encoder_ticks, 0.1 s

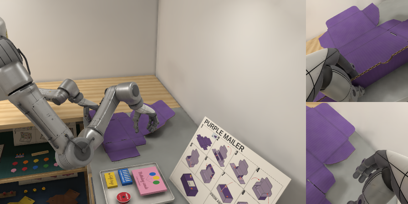R joints 21 27 -26 110 18 -87 39, 611 -222 119, -10 4 -99, 100 1 -9, 49, tips 13 18 134, 25 84 135, 7 83 135, -11 84 131. L joints 9 30 -50 116 4 -65 53, 487 96 22, -3 -17 -98, -98 21 -1, 0, tips 17 -42 133, 23 -55 134, 6 -55 132, -11 -55 129. Torso joints 834. Base. Camera 5 -1250 817, 49 76 -43, 85 -52 3
2285,2354,1747,3301,2247,1059,2487,49,13,18,134,25,84,135,7,83,135,-11,84,131,2147,2387,1481,3367,2089,1313,2649,0,17,-42,133,23,-55,134,6,-55,132,-11,-55,129,834,0,0,2048

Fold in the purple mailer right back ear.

2257,2378,1762,3314,2300,1161,2416,50,13,18,134,25,84,135,7,83,135,-11,85,131,2146,2382,1477,3351,2087,1320,2648,0,21,-76,116,21,-38,125,6,-49,130,-11,-54,129,833,0,0,2048
